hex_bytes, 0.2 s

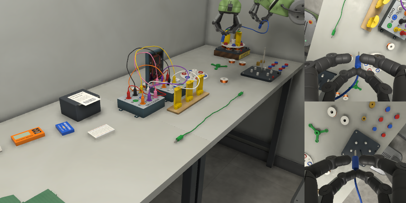R 576 284 1568, 2 100 0, 99 -2 -12, 12, tips 18 -14 131, 18 14 130, -18 6 144, -18 -5 142. L 323 285 1282, -5 100 2, -96 -6 27, 12, tips 18 14 131, 18 -14 130, -18 -3 145, -18 9 145. Base. Camera 560, 0 43 90, 100 0 0

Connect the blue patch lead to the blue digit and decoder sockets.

7FC7F9801800800800E87800800800800800800800800800800800800805806804800800800E7B8008008008008008008008008008008008008D79CD801
